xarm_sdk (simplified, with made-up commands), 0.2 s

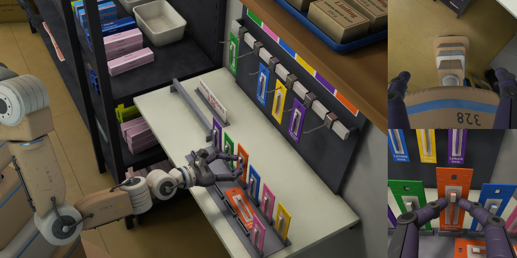R 343 -667 115, 80 -57 -18, -58 -81 0, 15, tips 0 -15 146, 0 16 147. L 283 -26 437, 0 0 -100, 0 -100 0, 126, tips 0 75 146, 0 -74 147. Base. Camera -442 -917 1124, 61 30 -73, 45 -89 1
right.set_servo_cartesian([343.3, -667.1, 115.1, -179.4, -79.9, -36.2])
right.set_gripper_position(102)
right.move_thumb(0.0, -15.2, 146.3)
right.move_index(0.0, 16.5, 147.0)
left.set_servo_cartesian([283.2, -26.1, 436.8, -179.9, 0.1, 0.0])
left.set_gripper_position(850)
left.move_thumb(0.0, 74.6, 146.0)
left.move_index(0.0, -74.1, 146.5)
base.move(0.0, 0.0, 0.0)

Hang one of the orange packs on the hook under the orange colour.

right.set_servo_cartesian([348.8, -670.4, 155.1, -179.6, -79.9, -35.9])
right.set_gripper_position(1)
right.move_thumb(0.0, -10.5, 144.6)
right.move_index(0.0, 10.9, 144.7)
left.set_servo_cartesian([283.3, -26.1, 436.7, -179.9, 0.2, 0.0])
